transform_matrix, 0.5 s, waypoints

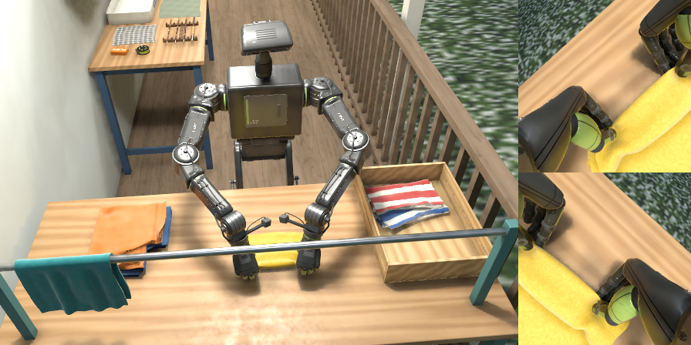R 610 -83 818, -36 9 -93, 92 21 -34, 8, tips 16 24 125, 20 47 125, 5 48 125, -12 47 122, -28 49 109. L 608 73 818, -31 -10 -95, -94 21 29, 5, tips 17 -27 124, 18 -46 124, 3 -48 125, -13 -47 121, -28 -49 109. Base. Camera 1586 -81 2119, -75 2 -66, 6 100 -3
right matrix: -0.166 0.917 -0.363 0.610 0.973 0.212 0.090 -0.083 0.160 -0.338 -0.927 0.818; gripper: 0.008; thumb: 0.016 0.024 0.125; index: 0.020 0.047 0.125; middle: 0.005 0.048 0.125; ring: -0.012 0.047 0.122; little: -0.028 0.049 0.109
left matrix: -0.166 -0.936 -0.310 0.608 -0.974 0.205 -0.099 0.073 0.157 0.286 -0.945 0.818; gripper: 0.005; thumb: 0.017 -0.027 0.124; index: 0.018 -0.046 0.124; middle: 0.003 -0.048 0.125; ring: -0.013 -0.047 0.121; little: -0.028 -0.049 0.109
base: 0.000 0.000 0.000

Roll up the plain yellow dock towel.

right matrix: -0.163 0.937 -0.310 0.618 0.974 0.202 0.098 -0.086 0.155 -0.286 -0.946 0.818; gripper: 0.000; thumb: 0.017 0.052 0.117; index: 0.019 0.035 0.119; middle: 0.005 0.041 0.122
left matrix: -0.164 -0.948 -0.274 0.617 -0.976 0.196 -0.097 0.077 0.146 0.251 -0.957 0.818; gripper: 0.000; thumb: 0.018 -0.051 0.117; index: 0.019 -0.036 0.119; middle: 0.004 -0.042 0.123; ring: -0.013 -0.048 0.122
